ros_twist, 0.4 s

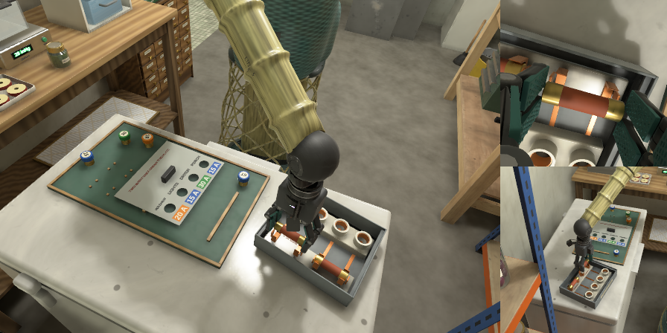R 804 186 83, 0 0 -100, -36 -93 0, 75. Base. Camera 1206 152 694, -67 -12 -73, -24 97 7

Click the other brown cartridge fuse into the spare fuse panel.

twist: {linear: {x: 0.000, y: -0.003, z: 0.001}, angular: {x: 0.00, y: 0.00, z: 0.00}}
gripper: {position: 0.056}
cmd_vel: {linear: {x: 0.000, y: 0.000}, angular: {z: 0.000}}
